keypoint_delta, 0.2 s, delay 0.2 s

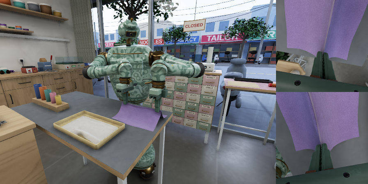R -79 280 739, -1 100 -2, -55 -2 -83, 2. L 100 278 623, 0 100 -1, 54 1 84, 2. Base. Camera 346, 0 28 96, 100 1 0

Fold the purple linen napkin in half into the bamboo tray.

R485410490493500492498499500 L485409492493500491498499498 B500500500
